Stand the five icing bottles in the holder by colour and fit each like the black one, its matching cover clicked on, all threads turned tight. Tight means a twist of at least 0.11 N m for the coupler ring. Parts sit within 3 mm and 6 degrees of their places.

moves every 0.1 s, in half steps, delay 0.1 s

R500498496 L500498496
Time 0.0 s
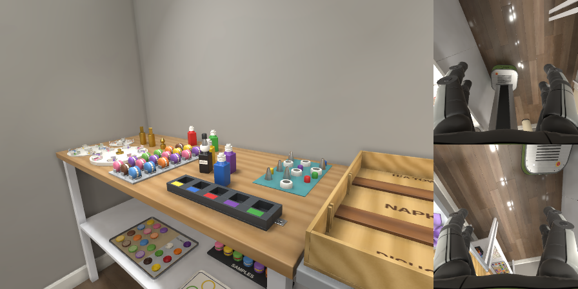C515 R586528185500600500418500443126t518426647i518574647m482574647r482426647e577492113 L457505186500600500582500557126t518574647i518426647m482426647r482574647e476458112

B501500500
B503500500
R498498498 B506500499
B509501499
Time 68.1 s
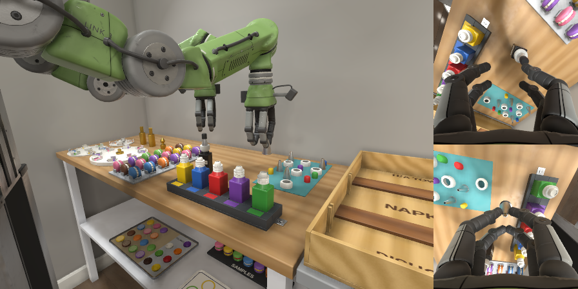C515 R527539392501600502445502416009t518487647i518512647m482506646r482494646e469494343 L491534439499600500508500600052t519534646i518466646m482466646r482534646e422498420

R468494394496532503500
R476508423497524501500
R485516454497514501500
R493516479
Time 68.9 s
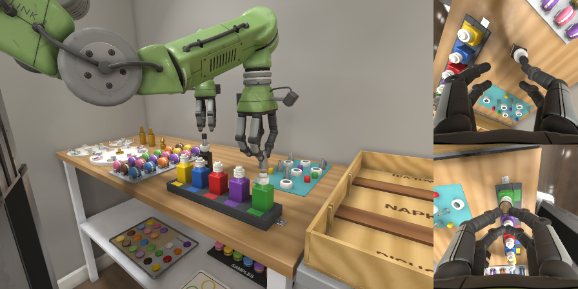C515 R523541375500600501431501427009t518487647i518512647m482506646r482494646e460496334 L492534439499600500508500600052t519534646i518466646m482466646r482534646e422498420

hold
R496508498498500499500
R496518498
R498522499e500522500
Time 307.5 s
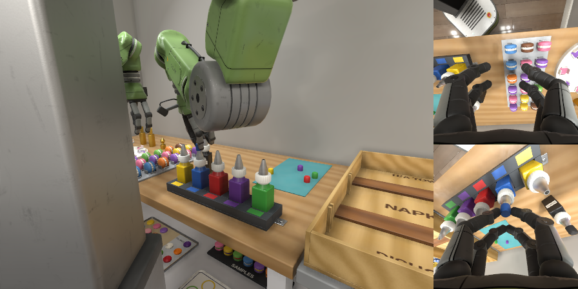C515 R491541406526596510462501592014t518485646i518515647m482506647r482495647e505506334 L432534438500600500430500572052t519534646i518466646m482466646r482534646e408496369

hold
hold
R500500498t500510496i500486494m500484492r500516492
R500502498t500523489i500468482m500467478r500533478
R500506498t500535478i500452464m500453458r500547458
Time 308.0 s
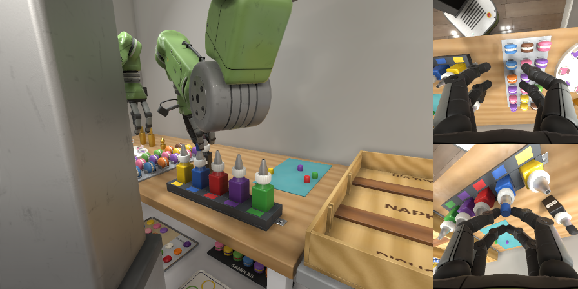C515 R491541406526596510462500592013t518486646i518515646m482506647r482495647e505507334 L432534438500600500430500572052t519534646i518466646m482466646r482534646e408496369

R502512498t501540471i500448454m500449447r500551447
R502516498i500448455m500449448
R502522498
R502528498t500538473
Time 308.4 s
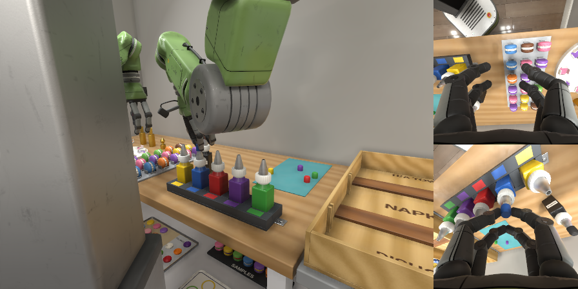C515 R491542406526596511461500592010t519488645i518514645m482504646r482496646e505508333 L432534437500600500430500572052t519534646i518466646m482466646r482534646e408496369

R502524500
R502522498
hold
hold
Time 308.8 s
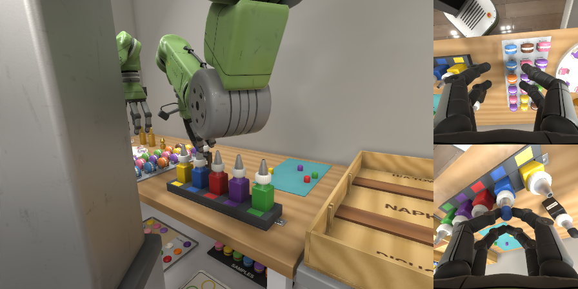C515 R491543406525596511461499592010t518488644i518514645m482504646r482496646e505509333 L432534437500600500430500572052t519534646i518466646m482466646r482534646e408496369

hold
hold
hold
hold
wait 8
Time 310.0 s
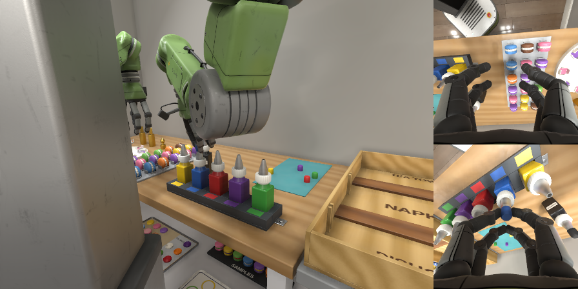C515 R491543406525596511461499592010t518489644i518514645m482504646r482496646e505509333 L432534437500600500430500572052t519534646i518466646m482466646r482534646e408496369

hold
hold
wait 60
R503514495t500521489i500468483m500468479r500532479
R503510495500500498500t500499500i500499500m500499500r500501500
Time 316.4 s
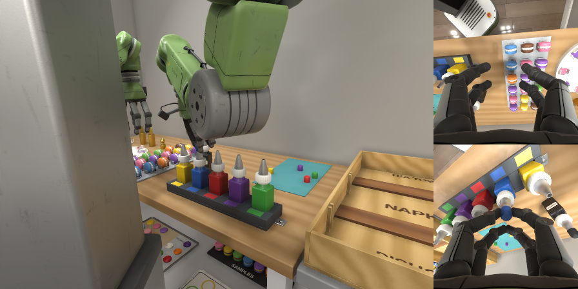C515 R491543406525596511461499592010t518488644i518514645m482504646r482496646e505509333 L432534437500600500430500572052t519534646i518466646m482466646r482534646e408496369

R501506496i500500501m500501500r500499500
R502498498500500500500t500498500i500501500m500501500r500499500
R502494498t500499500m500501499r500499499
R500492498t500498500i500501499m500501499r500499499
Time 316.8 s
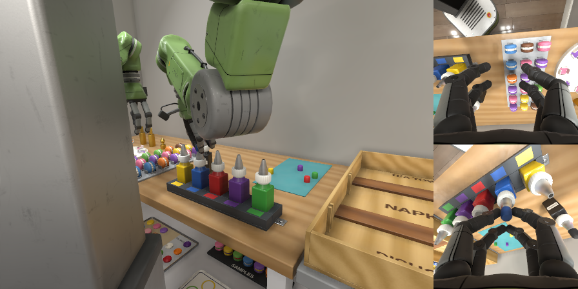C515 R491543406524596511461499592015t518486645i518517646m482507647r482493647e505509333 L432534438500600500430500572052t519534646i518466646m482466646r482534646e408496369

R500484498t500490501i500508500m500511500r500489500
R500476498t500483501i500515500m500519500r500481500
R503468504500502500500t500487501i500512501
R510466515t500495501i500505501
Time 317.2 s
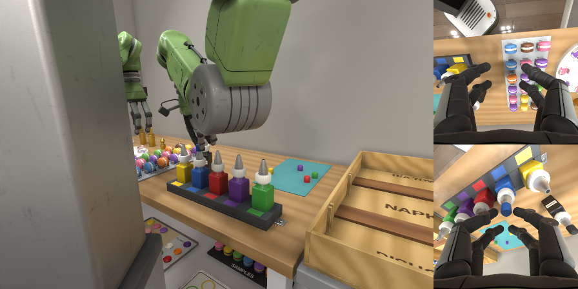C515 R491540406525596511462499592037t518473646i518526646m482519647r482481647e505506334 L432534438500600500430500572052t519534646i518466646m482466646r482534646e408496369

R533470544499504504500t500502501i500498501
R555478573497508507500t500503500i500497500
R576490590497510509500
R587504592497510509500
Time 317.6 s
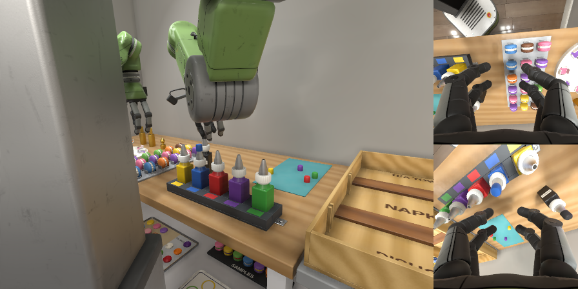C515 R499534417522597508466500594038t518473647i518527647m482526647r482474647e500503345 L432534437500600500430500572052t519534646i518466646m482466646r482534646e408496369

R596518587497512509500
R603524580499512508500
R609528567499512508500
R614532556499512508500
